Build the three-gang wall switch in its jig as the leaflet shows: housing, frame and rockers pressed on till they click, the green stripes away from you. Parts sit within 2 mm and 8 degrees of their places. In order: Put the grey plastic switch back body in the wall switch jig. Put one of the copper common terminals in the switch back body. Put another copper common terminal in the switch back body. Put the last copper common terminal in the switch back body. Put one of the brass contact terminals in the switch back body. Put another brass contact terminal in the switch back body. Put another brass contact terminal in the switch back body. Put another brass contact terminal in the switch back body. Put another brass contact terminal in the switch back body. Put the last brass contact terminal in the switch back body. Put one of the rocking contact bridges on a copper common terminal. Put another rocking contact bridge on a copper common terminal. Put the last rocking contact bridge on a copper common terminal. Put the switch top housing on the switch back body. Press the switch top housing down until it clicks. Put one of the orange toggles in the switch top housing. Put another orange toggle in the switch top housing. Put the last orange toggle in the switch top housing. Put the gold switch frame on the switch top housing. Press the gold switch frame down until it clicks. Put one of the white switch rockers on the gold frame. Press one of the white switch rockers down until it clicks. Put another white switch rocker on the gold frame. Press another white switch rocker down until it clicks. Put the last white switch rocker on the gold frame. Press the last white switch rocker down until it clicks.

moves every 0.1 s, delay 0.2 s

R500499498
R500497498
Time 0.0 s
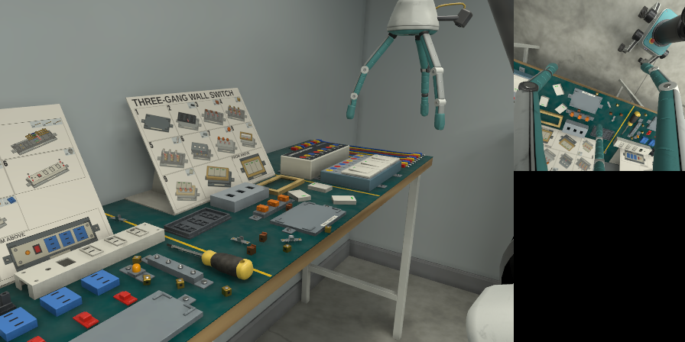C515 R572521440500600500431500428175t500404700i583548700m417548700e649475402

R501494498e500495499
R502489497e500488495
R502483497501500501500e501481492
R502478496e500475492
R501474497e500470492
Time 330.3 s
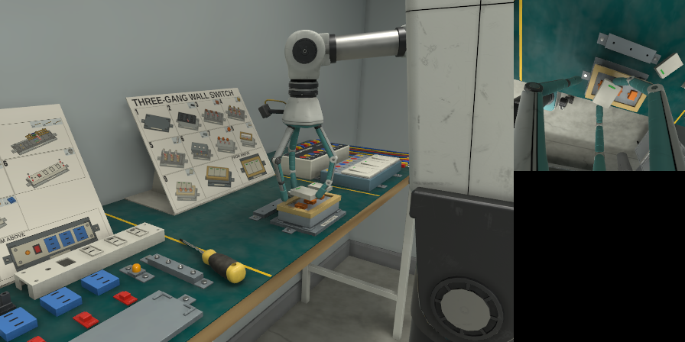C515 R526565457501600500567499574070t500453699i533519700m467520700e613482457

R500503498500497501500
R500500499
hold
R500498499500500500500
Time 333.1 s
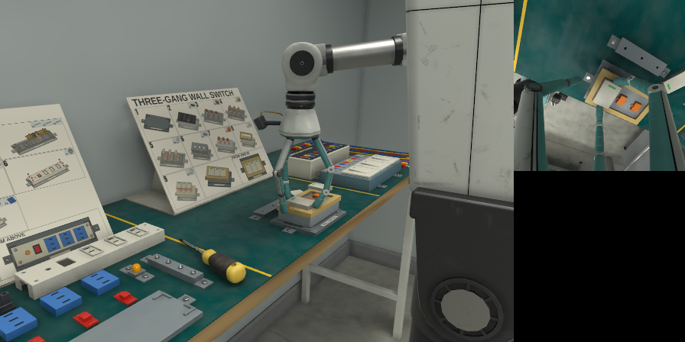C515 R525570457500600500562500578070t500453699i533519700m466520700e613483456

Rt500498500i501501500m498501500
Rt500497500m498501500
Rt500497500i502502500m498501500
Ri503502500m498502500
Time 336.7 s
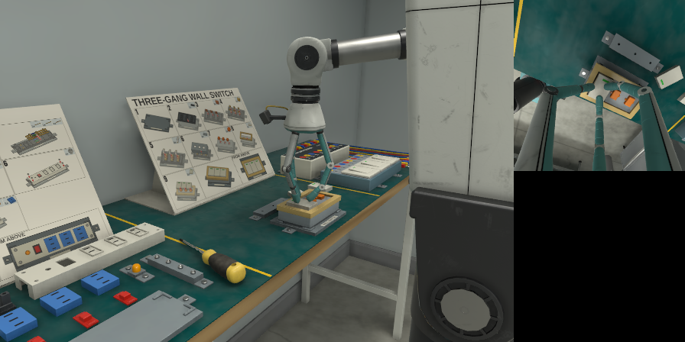C515 R528567460500600500562500578022t500483699i515509699m486508699e616480456

R502498501
R502498501
R502500501
R501501500
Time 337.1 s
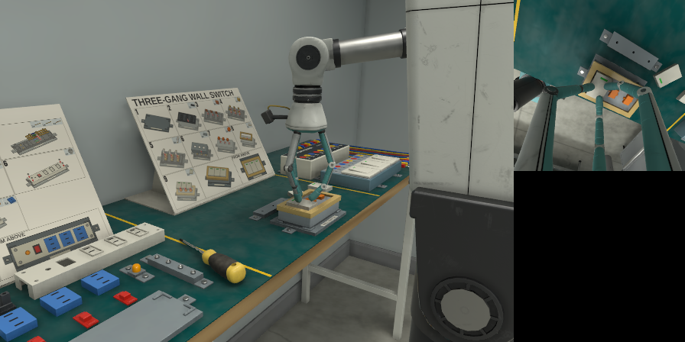C515 R529567460500600500562500578022t500482699i515508700m485509700e617479456

R501502500
R500502499
R500502499
R500502498
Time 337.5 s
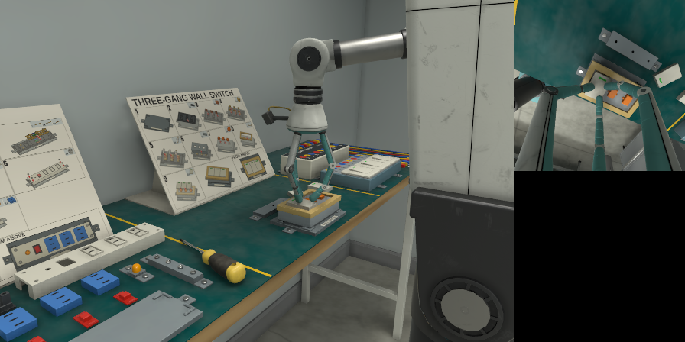C515 R530568461500600500562500578022t500482699i515508700m485509700e617479456

R500499499
R500498498
Ri500501500
hold
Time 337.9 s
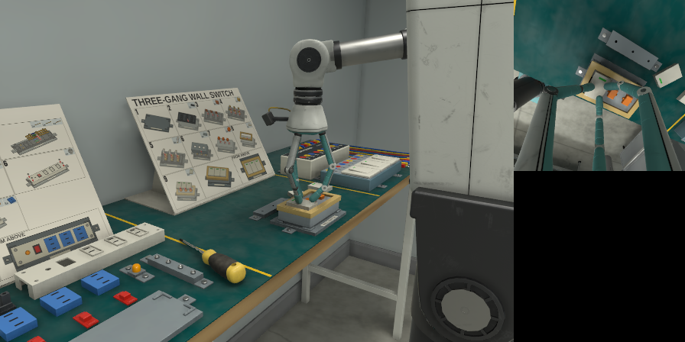C515 R530568461500600500562500578022t500482699i515508699m485509700e617479456

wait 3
R500499499
R500499498
R499499498
R499499497
R498499497
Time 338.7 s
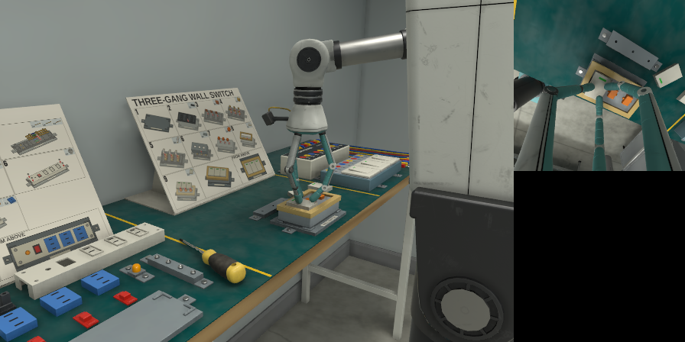C515 R530568461500600500562500578022t500482699i515509700m485509700e617479456

hold
hold
hold
hold
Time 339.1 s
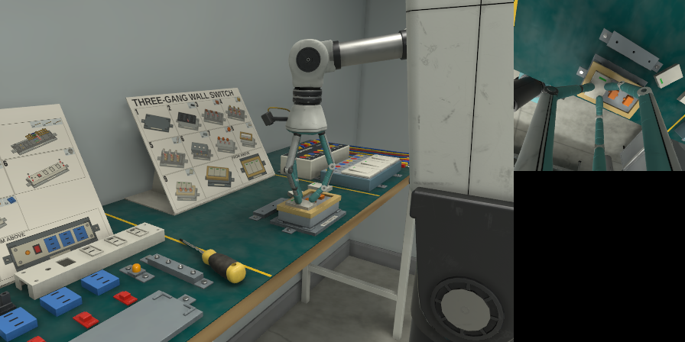C515 R529568460500600500562500578022t500482699i515509700m485509700e616479456

hold
R500500499m500499499
R500501499
R500503499
R500504498
R500506498i500499500
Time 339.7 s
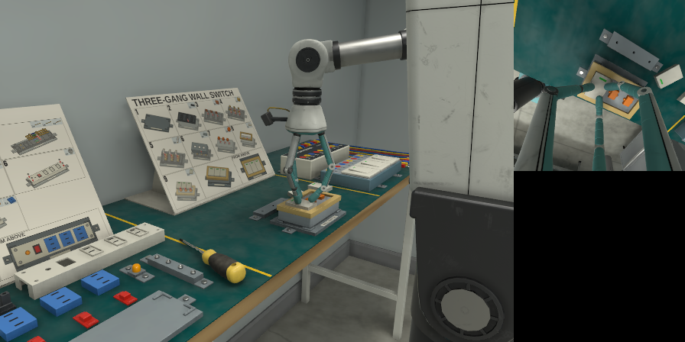C515 R529568461500600500562500578022t500482699i515509699m485508699e616479456

R501508498t500504499i494496499m506497499
R501510499t500508498i489493497m511494497
R501511499t500510497i487491496m513493496
R501512499
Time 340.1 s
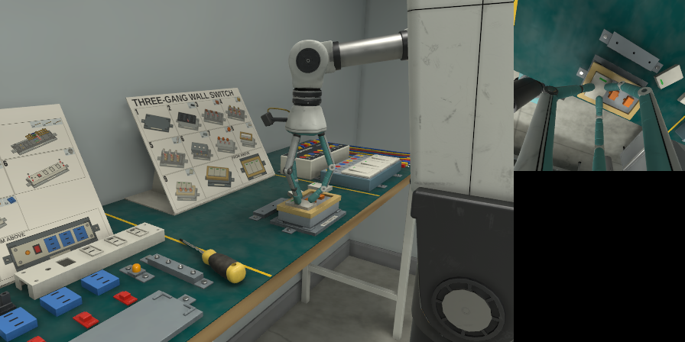C515 R529569460499600500562500578019t500484698i513509698m487508698e616480456

R503512501t500503500i500499500m501500500
R503514501t500500501i503501501m498502501
R503515502t500498502i505503502m496503502
R503517502t500497503i506503503m495503503
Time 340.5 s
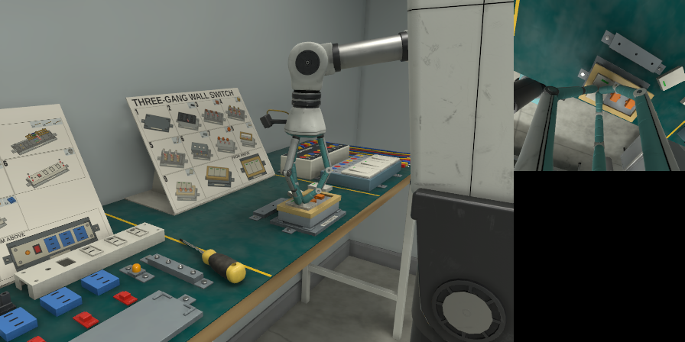C515 R528570460499600500562501578002t500489696i505503696m495503696e616480456

R500500501500500500500t500496503i507504503m493504503
hold
Rm494504503
Ri504502502
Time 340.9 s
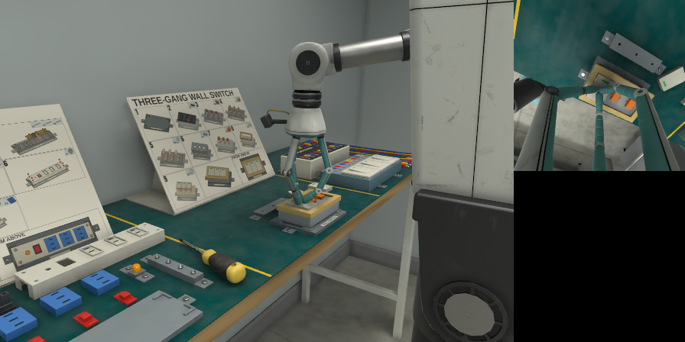C515 R528569460498600499562502578006t500489697i507504696m493504696e617480456

hold
hold
R500496500500501500500
R500489502500503500500t500493502i507504502m493505502
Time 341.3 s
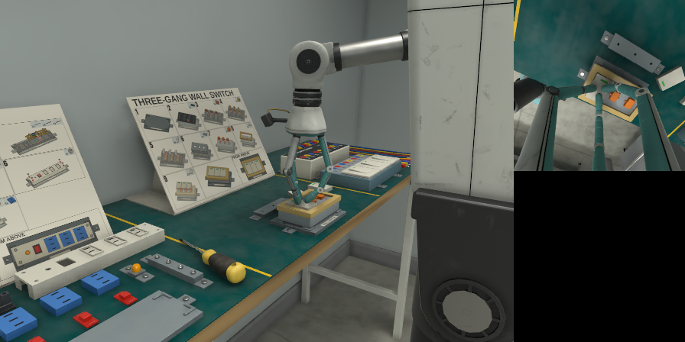C515 R528569460498600499562502578010t500487698i509505697m490505697e616480456

R499484511500506500500t500481502i518510502m482511502
R499483522500510500500t500472501i526515501m475515501
R498488539500513500500t500475500i523513500m477513500
R498493552500515500500i514508500
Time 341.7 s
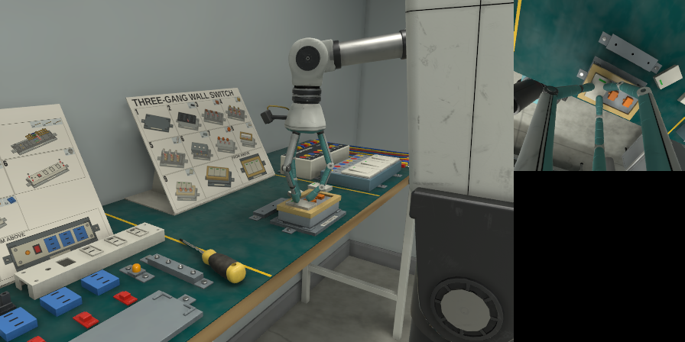C515 R528566462498600499565502576038t500473700i521512700m478512700e616479456

R497496562500516500500
R497498565501517499500
R498500561501517499500
R498501554501516500500
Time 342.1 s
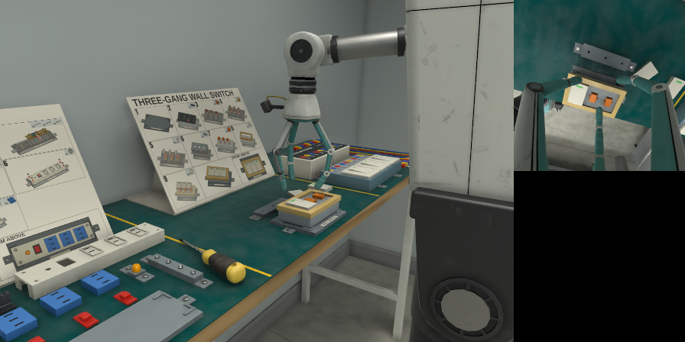C515 R527564480498600498577502563079t500454700i540523700m460523699e613481457

R498504542501514500500
R499506531501513500500
R499510518501510500500
R499510508501507500500
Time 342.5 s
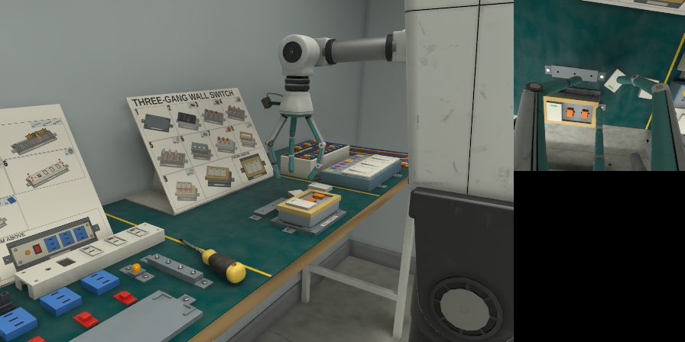C515 R526565498499600499588502548079t500454700i540523700m460523699e606485459

R500508502
hold
hold
hold
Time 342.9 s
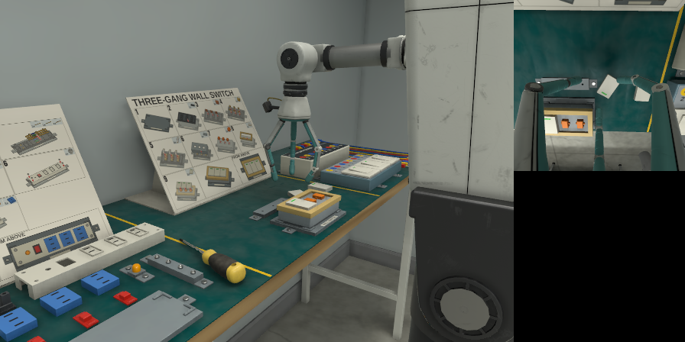C515 R526569502499600499591502541079t500454700i540523700m460523699e605487459

hold
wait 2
R501507499
R502517499501501499500
R502525499
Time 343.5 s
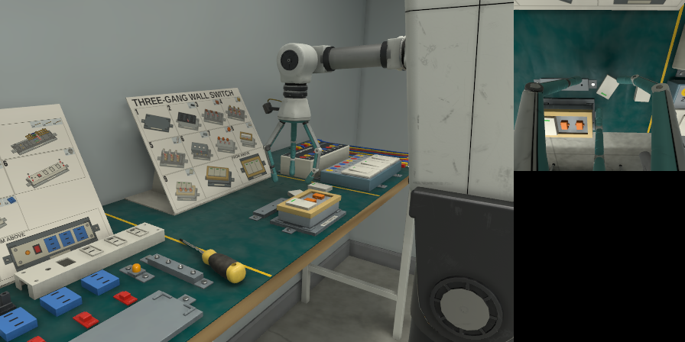C515 R526569502499600499591501541079t500454700i540523700m460523699e605487459

R502527499
R501523498
R501517498
R500509499
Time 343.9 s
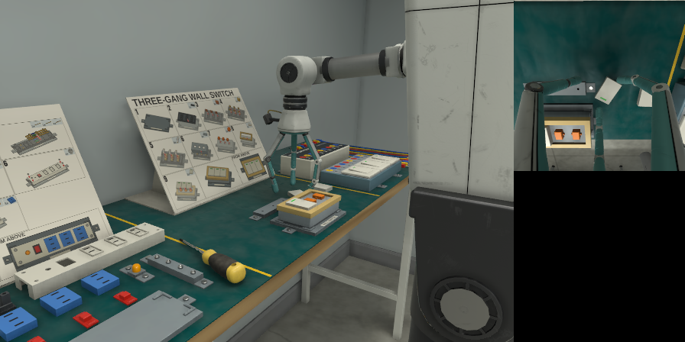C515 R527578502500600500592500540079t500454700i540523700m460523699e604490458

hold
R500500498
hold
hold
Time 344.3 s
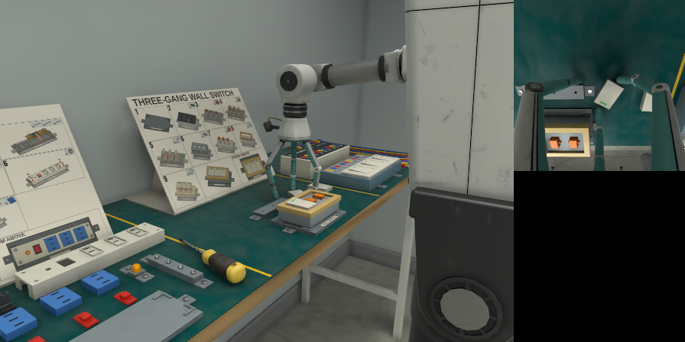C515 R527581502500600500592500540079t500454700i540523700m460523699e603491458

hold
Ri493496500m506497500
hold
R500498499
Ri494497500m505497500
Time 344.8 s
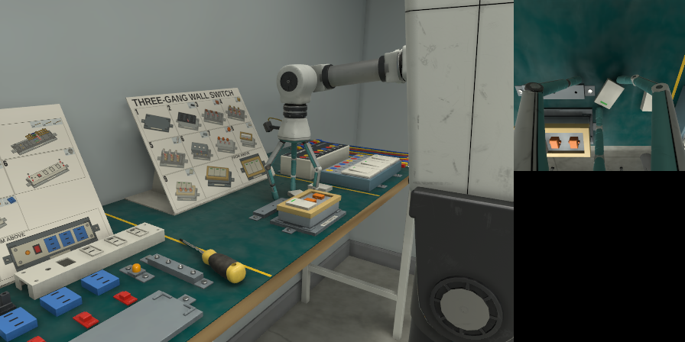C515 R527581502500600500592500540075t500454700i537521700m463521699e604491458

Ri493496499m505497500
Ri492496499
Ri492497499
Ri491499499
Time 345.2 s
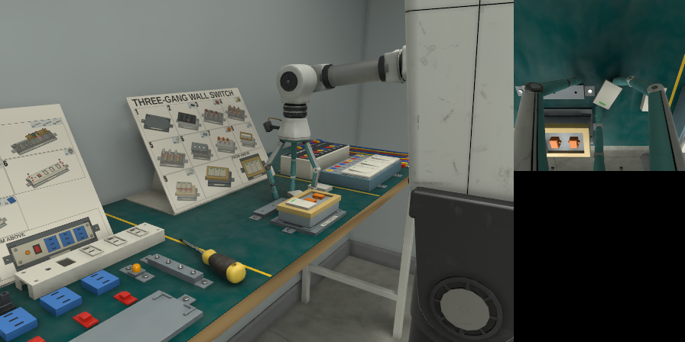C515 R527581502500600500592500540069t500454700i532517700m465519700e603491458

Ri490500499
Ri490501499
hold
hold
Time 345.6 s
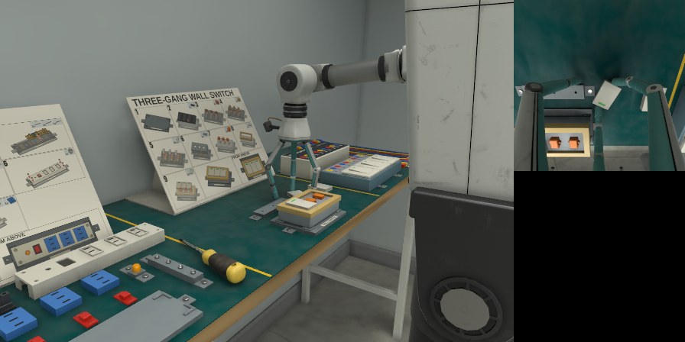C515 R527581502500600500592500540069t500454700i530518700m463518700e603491458

R500494498
R500489498
R500482499
R501477499
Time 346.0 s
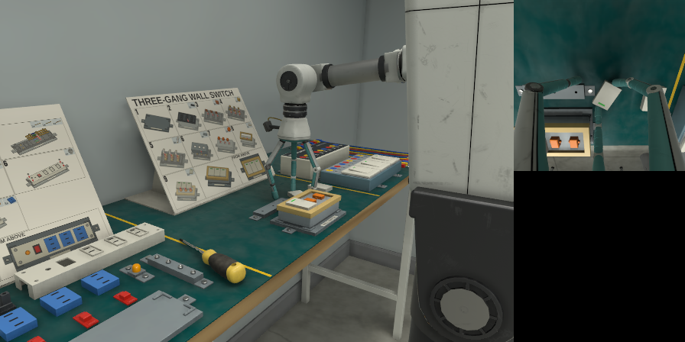C515 R527580502500600500591500540069t500454700i530519700m463518700e604491458

R501474498
R501472497500501500500
R501473494500505500500
R502476492500511500500
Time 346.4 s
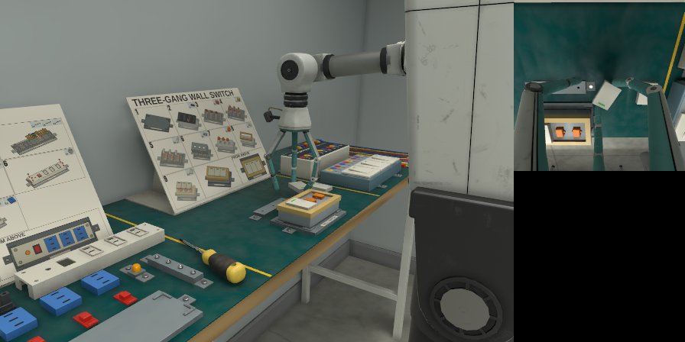C515 R527572502500600500592500540069t500454700i530519700m463518700e605488458

R504480489500521500500
R505482487499531500500
R505486483499540500500
R506489481499548500500
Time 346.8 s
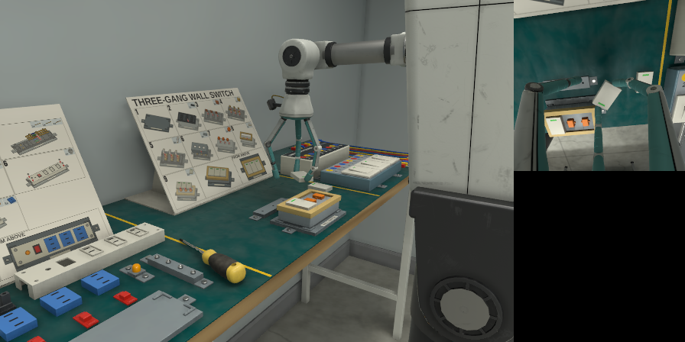C515 R528565499499600500598501521069t500454700i530519700m463518700e608485458

R507493478500554499500
R508494476500559499500
R510496472500563499500
R511498468500566500500
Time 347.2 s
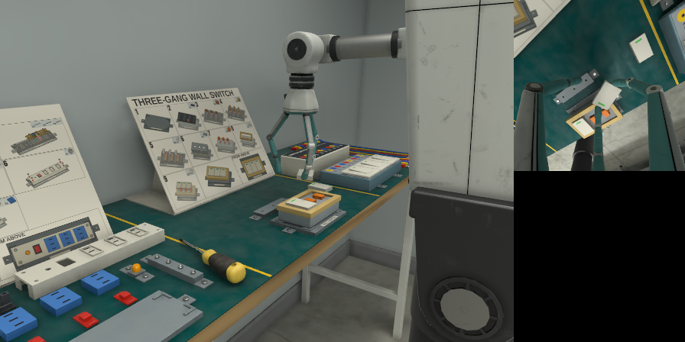C515 R530563493500600500593500462069t500454700i530519700m463518700e612482457

R512499465499567500500
R512499464499567500500
R511500467499565500500
R510501470500562500500
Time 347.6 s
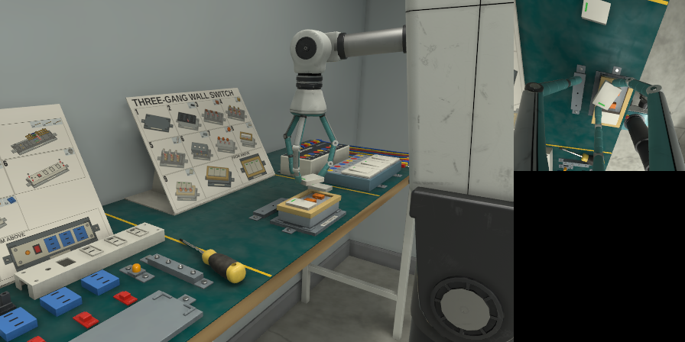C515 R534562482500600500541500409069t500454700i530519700m463518700e618477455

R508502475500557500500
R506504479500552500500
R504507485499545500500
R503509490499537500500
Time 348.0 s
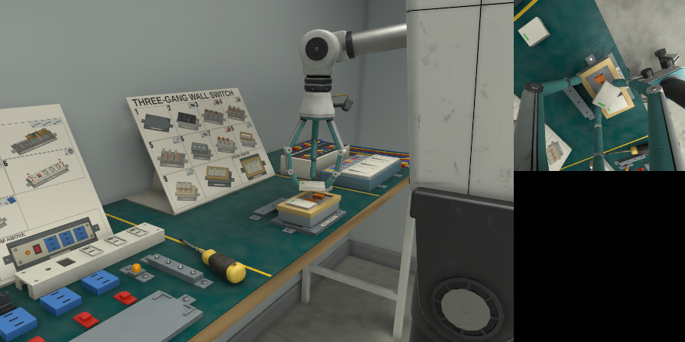C515 R537563474500600500474500403069t500454700i530519700m463518700e622472454

R502509495499525500500
R501507497500515500500
hold
hold
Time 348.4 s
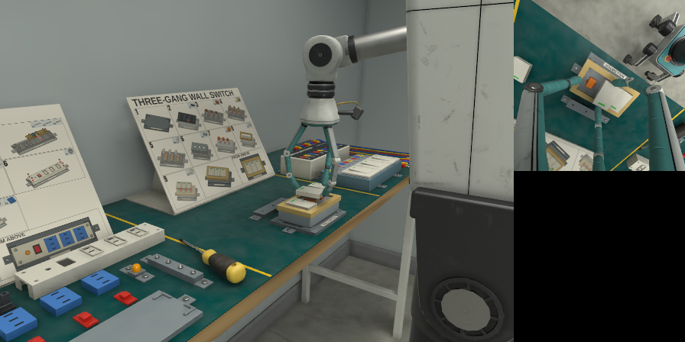C515 R538567471500600500442499418069t500454700i530519700m463518700e623472454

R500499499
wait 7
R500500499
R500501500
R501502500
R501502500
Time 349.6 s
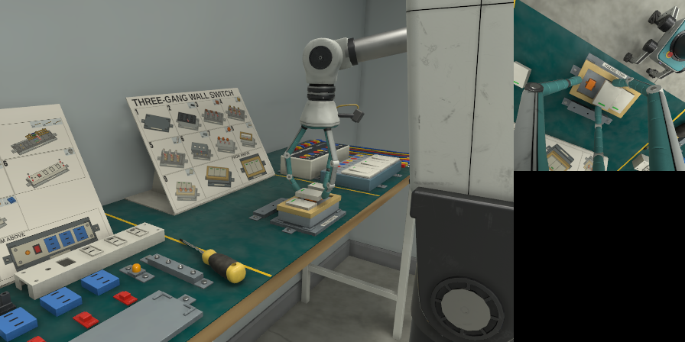C515 R538568472500600500441500419069t500454700i530519700m463518700e622473454

R500502498
R499503498
R499503498
R500504498
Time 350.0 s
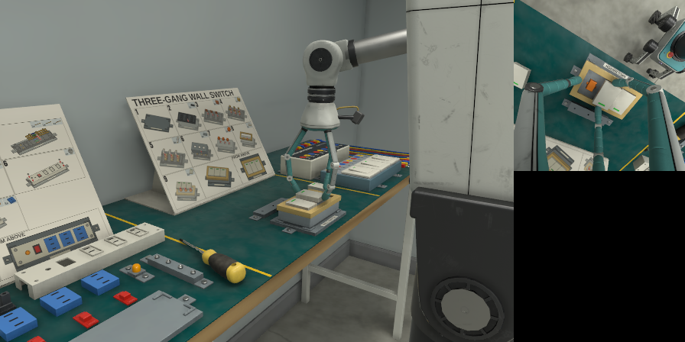C515 R538569472500600500441500419069t500454700i530519700m463518700e622473454

R500503499
R500502498
R500499499
Ri494499499m505499499
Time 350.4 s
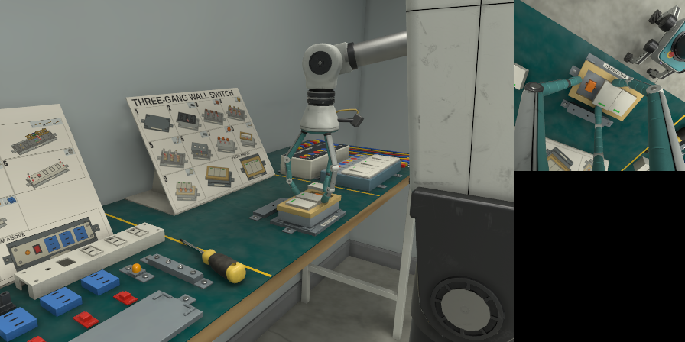C515 R538570472500600500441500419069t500454700i530519700m463518700e622474454

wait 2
Rm506499500
hold
Ri496499500m504499500
Ri498500500m501500500
R500499498i501500500m499500500
Rt500498500i501501500m499501500
